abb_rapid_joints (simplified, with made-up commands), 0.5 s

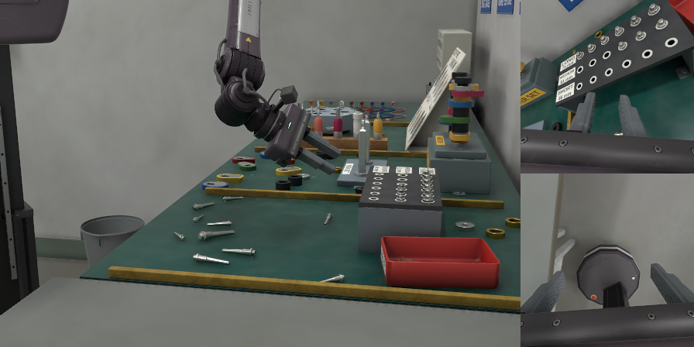R joints -8 1 -2 112 3 -104 24, 403 -215 1004, 0 0 -100, -41 -91 0, 110. L joints 34 89 -90 115 3 -75 -91, 356 544 1041, 38 76 -53, 46 -65 -60, 30. Torso joints 946. Base. Camera 1348 -226 1311, -83 51 -23, 53 85 -1
T_ROB_R: MoveAbsJ [-8.1,1.0,-2.4,112.0,2.8,-104.0,24.3], v10, fine, tool0;
T_ROB_R: g_MoveTo 110.0;
T_ROB_L: MoveAbsJ [34.2,89.0,-90.0,115.0,3.4,-75.3,-90.6], v10, fine, tool0;
T_ROB_L: g_MoveTo 30.2;
Set_torso [945.6];
Set_base [0.0,0.0,0.0];

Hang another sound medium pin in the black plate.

T_ROB_L: MoveAbsJ [36.0,91.4,-86.2,122.9,-38.1,-71.7,-73.0], v150, fine, tool0;
Set_base [0.0,0.1,0.0];
